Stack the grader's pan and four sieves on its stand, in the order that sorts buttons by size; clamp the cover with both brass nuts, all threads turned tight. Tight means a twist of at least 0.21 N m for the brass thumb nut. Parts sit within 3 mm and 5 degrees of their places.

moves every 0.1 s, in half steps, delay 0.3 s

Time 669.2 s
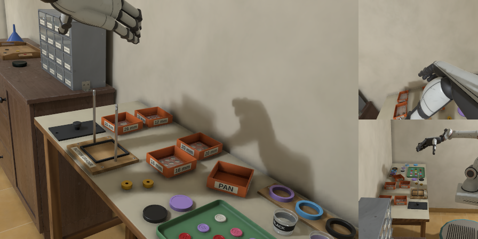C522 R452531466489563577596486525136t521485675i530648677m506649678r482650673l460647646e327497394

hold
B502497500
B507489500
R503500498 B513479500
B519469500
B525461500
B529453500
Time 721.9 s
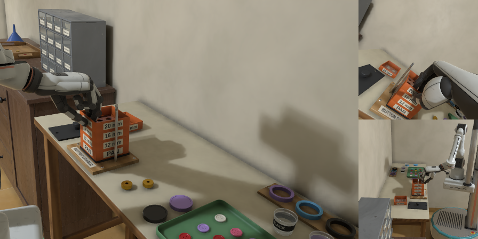C522 R441599483535590525570457557001t521554676i534576678m509576678r485560580l469559572e419490366

R500456500498500501500t500498500i500502500m500502500
R500430507t500495500i500507500m500508500r500499502l500499502
R503412518500500503500t500493500i500509500m500509500r501496504l500499504
R504410538499500506500t500495500r500498508l500498504
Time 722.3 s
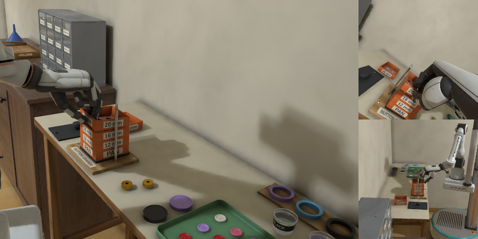C522 R441597483535590525570457557005t521551676i534578678m509578678r485560580l469559572e419490365

R506420561499500506500t500498500r500499506l501498508
R509448581495500506500m500501500r500500504
R510472596493500508500r500500503l501499505
R510494606494500509500r500500503
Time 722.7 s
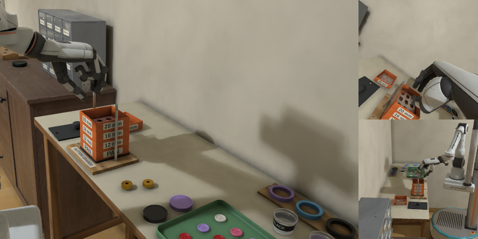C522 R441579488532591525571459557020t521545676i534586678m509587678r486557584l469558576e421490358

R511512607496500511500r500500503l501500502
R511528600496498511500r500500503l501500502
R511542593497498510500r500500503
R509558581499498508500
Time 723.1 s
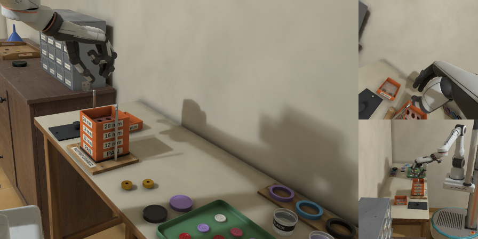C522 R443573511525595518574469560021t521545676i534587678m509588678r486557590l469556583e418492375

R507574568499498508500
R506588551499500506500
R503598533501500504500
R501604517500500503500
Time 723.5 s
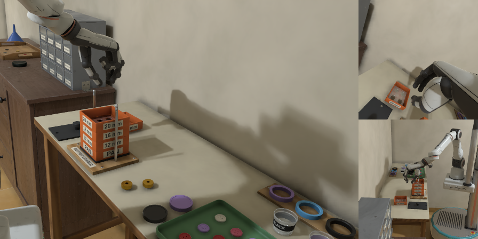C522 R445582529518597514575477562021t521545676i534588678m509588678r486557593l470556585e418499396

R501598504
R500576497
R499554496
R500526497
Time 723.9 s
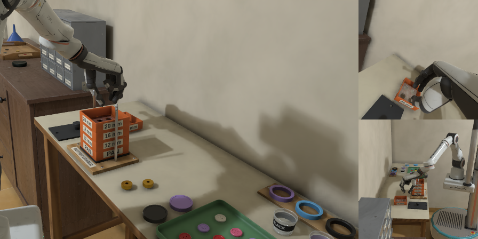C522 R446605538515598511576482562021t521545676i534588678m509588678r486557593l470556585e418507410

hold
hold
hold
R498516497
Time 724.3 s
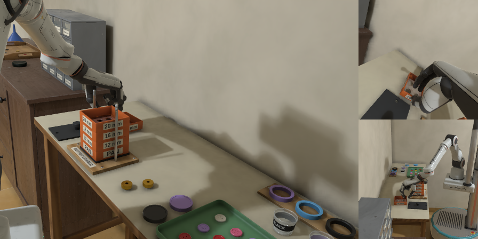C522 R446615538515598512576481562021t521545676i534588678m509588678r486557593l470556585e418510414

R495534496502498499500
R498540497
R499528498
R500516497
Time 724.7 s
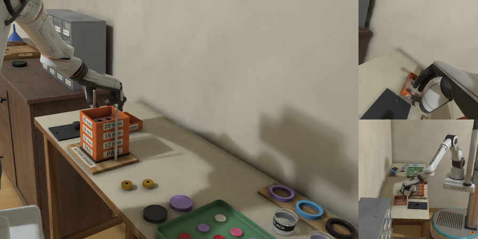C522 R446616538515598512576481562021t521545676i534588678m509588678r486557593l470556585e418511415

hold
hold
hold
hold
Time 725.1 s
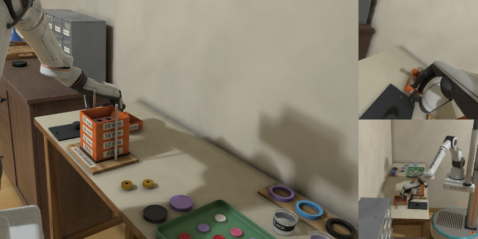C522 R445623538515598513576480562021t521545676i534588678m509588678r486557593l470556585e418513417

R499500498t500502500i500498500m500497500
Rt500504500i500496500m500495500
R500500497
Rt500504500i500496500m500495500
Rt500503500i500496500m500495500
Rt500503500i500496500m500495500
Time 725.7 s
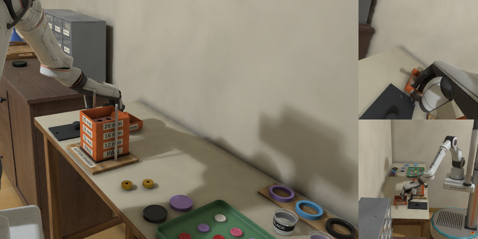C522 R445623538515598513576480562017t521547676i534586678m509585678r486557593l470556585e418513417

Rt500503500i500496500m500500499
Rt500504500i500496500m500502500
Rt500504500i500496500
R500494500t500504500i500495500
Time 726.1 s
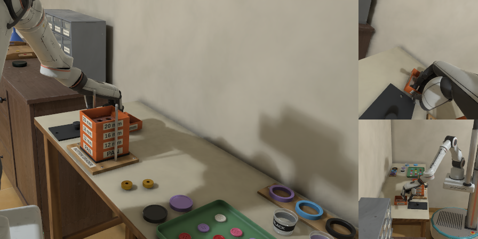C522 R445623538515598513576480562007t522551676i534580678m509579678r486557593l470556585e418513417

R500478500498500501500t500501500i499500500m500499500
R499458498t500507498i498497499m500496499r500500498l500500498
R500428497t501512495i498495497m500494497r500500496l501500496
R500408497502500499500t501513495i499493497m500494497r500500496
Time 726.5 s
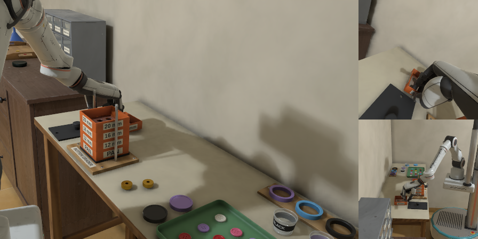C522 R445623538515598513576480562003t522554677i534577678m509581678r486557593l470556585e418513417

R501394494t502514496i499492497m499492497r500500496l501501496
R497396487502500499500t501513496r500500496l501501496
R496400475503502498500r500501496
R495404461503502498500r500501496l500501497
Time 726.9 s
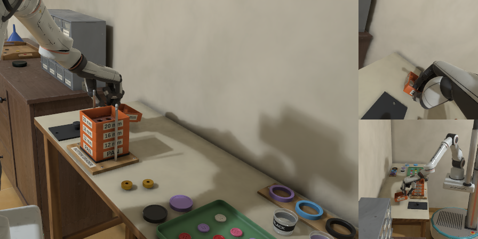C522 R445606538515598513576480562001t521556676i534577678m509579677r486557590l470556581e418508412

R493410442502502496500r500501496l500500497
R491422426502504496500r499501496l500501497
R490438414501504494500
R491452406501504494500r499502498l500501498
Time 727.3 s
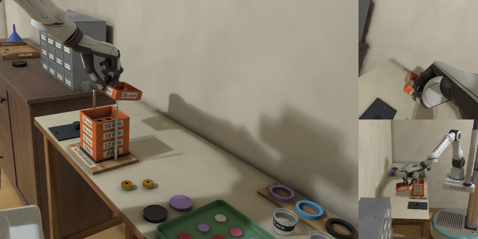C522 R444585531516597515576478561000t522556676i534576678m509579678r486558585l470557577e418501400

R489462400502504493500
R489470397502506493500r500502498l500501498
R489484397502504496500
R492502400502502496500
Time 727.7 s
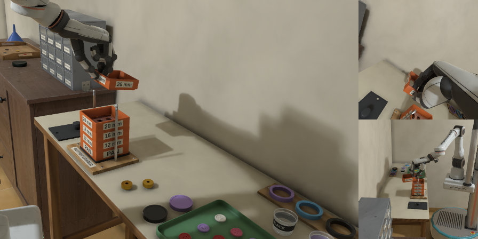C522 R442572512521596517577473558000t522556676i534576678m509579678r486559581l469558574e418493381

R494536419499504496500
R495564444
R497568470
R500550487499502498500
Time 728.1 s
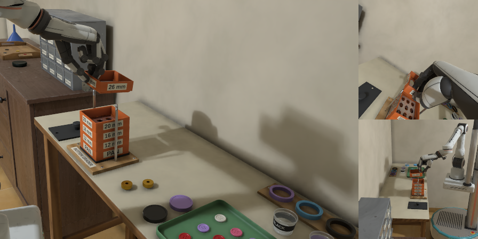C522 R440570493524595520577469556000t522556676i534576678m509579678r486560580l469559572e420490360

R501526494
hold
hold
hold
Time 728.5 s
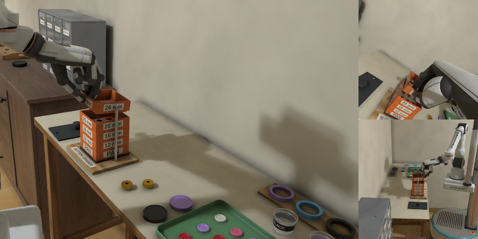C522 R439582485526595519577468554000t522556676i534576678m509579678r486560580l469559572e421490359

R500504497500500497500
R499512498502500493500
R498514497501500492500
R498514497501502492500
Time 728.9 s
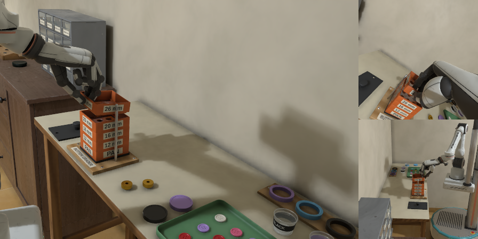C522 R439583485526595519578468554000t522556676i534576678m509579678r486560580l469559572e420490360

R498512497502502493500
R499512498502500493500
R500512497
R500512497
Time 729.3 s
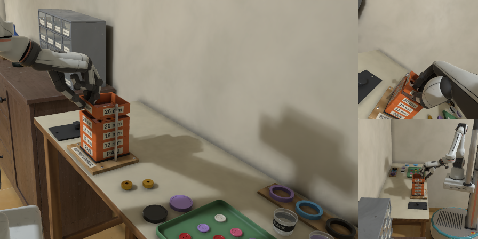C522 R439587485532593519576463553000t522556676i534576678m509579678r486560580l469559572e420490363

R502510499
R502508499
R500504497
R500500497
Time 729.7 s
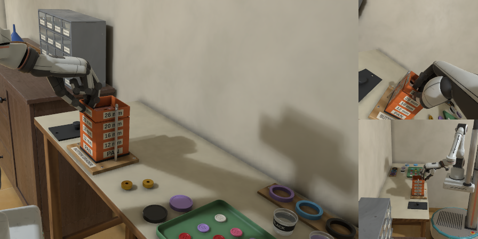C522 R439590485534592520575460553000t522556676i534576678m509579678r486560580l469559572e419490365

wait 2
Rt501506498i499496499m500497498
Rt500499500i500499500m500499500
R502496499i500501500m500501500
R502494499t500499500i500502500m500502500
R500480500t500499500i500503500m500503500
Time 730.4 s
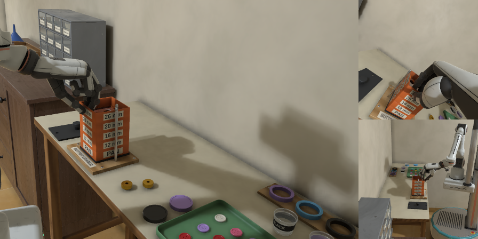C522 R439591485534592520575461553001t522555676i534577678m509579678r486560580l469559572e419490366

R498460501498502501500t500498500i500503500m500503500
R496438511t500492500i500509500m500508500r500500504l501498504
R491428527501504502500t500486500i500514500m500512500r500498505l500498504
R479444551501506504500t500485500i500515500m500513500r500496506l501497508
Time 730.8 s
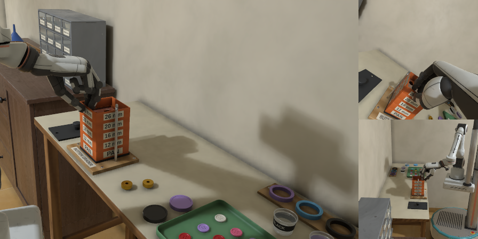C522 R439588485534592520575461553006t521553676i534579678m509582678r486560580l469559572e419490365

R468470577500508507500m500509500r500498508l500499505
R466502587498510507500l501500504
R466526587496510508500r500501505l501500502
R467538586497510510500r500500503l501500502
